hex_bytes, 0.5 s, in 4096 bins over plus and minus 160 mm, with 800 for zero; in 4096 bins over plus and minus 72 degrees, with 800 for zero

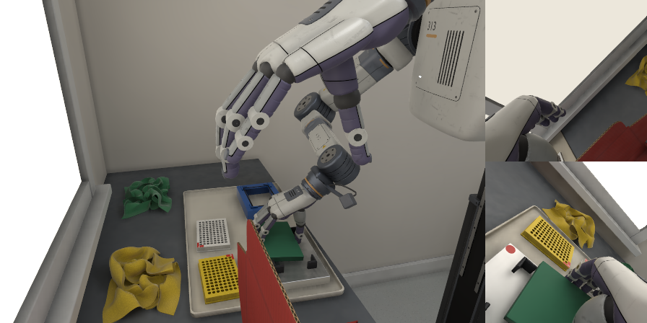R 81 483 675, -15 99 9, -97 -13 -21, 81, tips 16 1 126, 21 96 126, 4 96 125, -13 96 122, -27 92 108. L 48 114 288, 0 100 0, 100 0 2, 96, tips 15 12 123, 21 -106 124, 4 -106 125, -12 -107 122, -28 -104 102. Base. Camera 535, -1 39 92, 100 1 0

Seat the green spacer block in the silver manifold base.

7D483168C8008008005027EB8027FD8008008008008008007F88157F8800800800800800800800800800000800800800800800800800800800800800800800800800800800800
